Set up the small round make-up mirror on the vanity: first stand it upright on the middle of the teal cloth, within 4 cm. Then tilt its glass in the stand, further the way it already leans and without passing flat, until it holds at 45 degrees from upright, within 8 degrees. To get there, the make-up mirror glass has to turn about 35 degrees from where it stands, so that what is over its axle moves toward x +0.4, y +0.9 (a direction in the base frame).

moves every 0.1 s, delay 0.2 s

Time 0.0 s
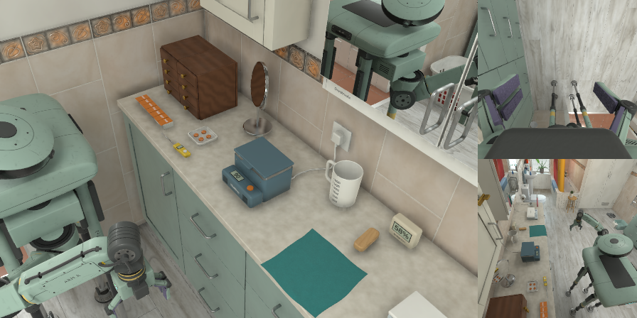C541 R437753406500600500418500443120e358735397

hold
R503500507501499499500
R507500518501497496500
R512499532502494494500
R517499545503492491500
R520499552504492490500
R519500554504492489500e520510494
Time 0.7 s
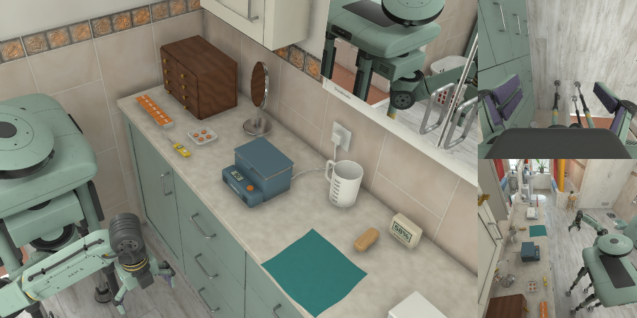C541 R442753418508600503423508437120e360735396

R519499556504491489500e523511494
R519500556504491489500e524509496
R518499557503491489500e531511497
R516499556503491489500e531509499
R515499557503492489500e535509501
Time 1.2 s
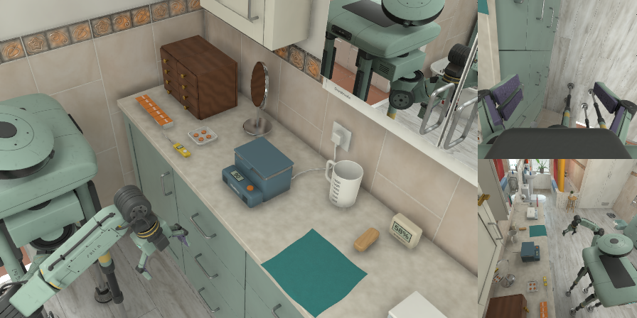C541 R451752447526596511436525427120e372739395

R513499557503493489491e535507504
R513500558502492489500e541508508
R512500557501492489485e544507513
R512499557500492489500e546504518
R513499556499493490491e547503523
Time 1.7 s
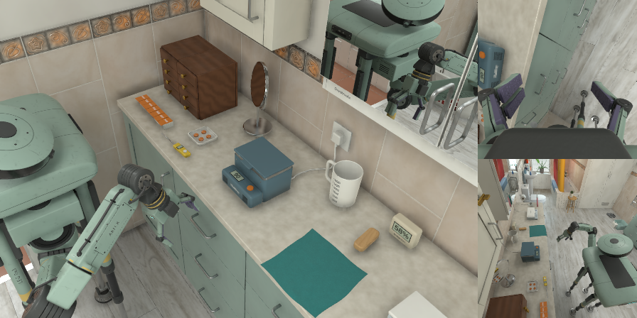C541 R458752477541589518453538420107e392743398

R514500556498493490500e550504529
R515501556497492489490e549504533
R516500557496492489500e545501537
R517500556496492489490e542501541
R517501556496492489500e537500543
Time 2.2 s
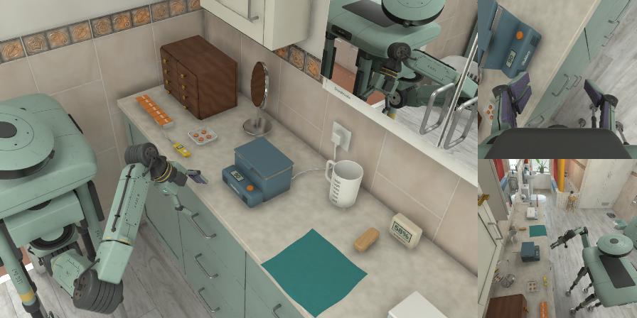C541 R465752506554582520471541413091e417743414

R517501555495492489489e535502546
R518501556494492489500e531501548
R519501556494492489489e530506550
R519501556494492489500e525505550
R519501556494492489490e523509551
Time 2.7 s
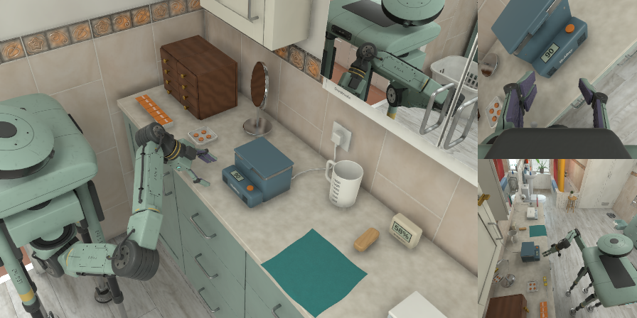C541 R474752534565573522491536407074e434744438

R519500555494492489500e518508549
R519501554494491489490e516512549
R519501554494491489500e510508546
R519502555494492489490e508511547
R519501555494492488500e506512547
